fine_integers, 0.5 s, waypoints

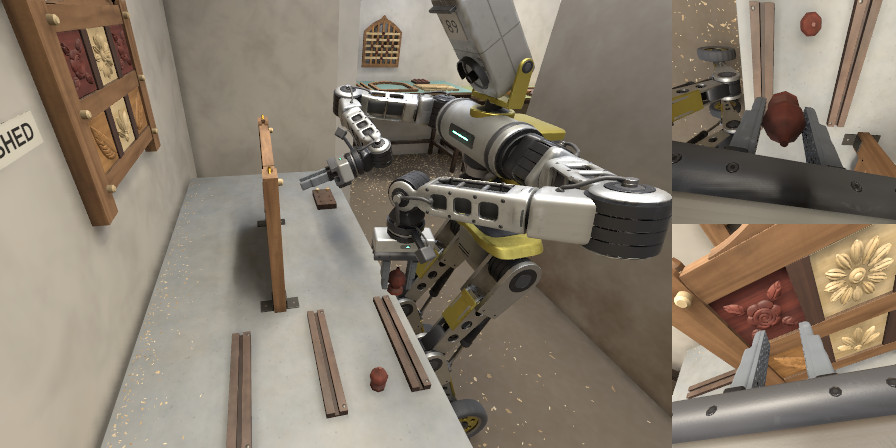R 503 -40 313, 93 -3 -35, -9 -98 -16, 32. L 356 270 221, 0 0 -100, 99 -17 0, 37. Base. Camera 602 776 695, -19 -83 -53, -98 20 3
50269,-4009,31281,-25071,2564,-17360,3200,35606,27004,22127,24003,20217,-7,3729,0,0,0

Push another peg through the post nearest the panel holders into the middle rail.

46742,-19353,23833,-27984,7216,-9961,3200,35616,26992,22237,24010,20214,7,2749,17,6,1
